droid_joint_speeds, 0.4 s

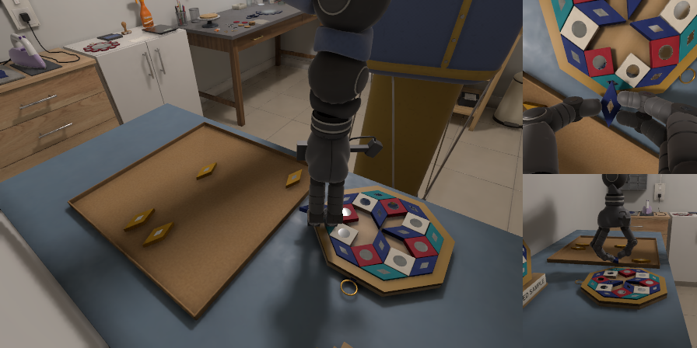R joints 103 30 -112 107 -72 6 144, 726 -116 52, 0 -1 -100, 93 38 0, 20, tips 0 -23 159, 15 19 159, -15 20 161. Torso joints 639. Camera 1103 -26 461, -67 -38 -64, -46 89 -5

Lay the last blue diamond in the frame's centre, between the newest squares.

[-0.08, -0.24, 0.09, 0.00, -0.03, -0.06, 0.58, 0.97, 0.000, 0.000, 0.000, 0.000, 0.000, 0.000, 0.000, 0.000, 0.000, -0.001]
